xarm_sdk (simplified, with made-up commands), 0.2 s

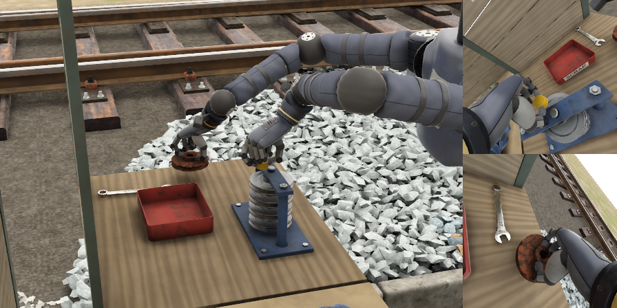R 712 -318 60, 0 0 -100, 83 -56 -1, 20, tips 15 25 107, 18 75 108, 6 45 62, -10 43 56, -22 42 51. L 539 7 190, 0 0 -100, -98 -19 0, 14, tips 17 -26 107, 17 -65 109, 6 -45 63, -10 -42 56, -22 -42 51. Base. Camera 715 1505 929, -6 -90 -42, -100 7 -1
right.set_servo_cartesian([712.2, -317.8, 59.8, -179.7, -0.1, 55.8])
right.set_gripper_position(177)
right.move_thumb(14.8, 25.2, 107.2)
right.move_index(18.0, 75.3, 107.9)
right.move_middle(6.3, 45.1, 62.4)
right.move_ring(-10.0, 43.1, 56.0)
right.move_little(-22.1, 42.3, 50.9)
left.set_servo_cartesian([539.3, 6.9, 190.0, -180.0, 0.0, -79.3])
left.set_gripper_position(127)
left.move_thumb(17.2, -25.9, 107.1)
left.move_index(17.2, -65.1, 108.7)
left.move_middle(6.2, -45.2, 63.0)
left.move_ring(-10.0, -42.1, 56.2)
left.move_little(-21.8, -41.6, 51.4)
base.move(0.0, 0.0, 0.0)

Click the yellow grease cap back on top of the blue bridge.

right.set_servo_cartesian([711.7, -317.2, 63.9, -179.9, -0.1, 55.8])
right.set_gripper_position(45)
right.move_thumb(19.0, 54.3, 89.1)
right.move_index(23.3, 40.3, 85.7)
right.move_middle(6.4, 44.3, 63.0)
right.move_ring(-10.2, 42.9, 55.9)
right.move_little(-21.7, 42.3, 50.8)
left.set_servo_cartesian([515.2, -6.1, 190.8, -180.2, 0.1, -79.3])
left.set_gripper_position(0)
left.move_thumb(18.4, -45.2, 98.5)
left.move_index(21.4, -44.9, 97.1)
left.move_middle(6.2, -44.4, 62.6)
left.move_ring(-10.5, -41.7, 56.7)
left.move_little(-21.3, -41.2, 51.7)
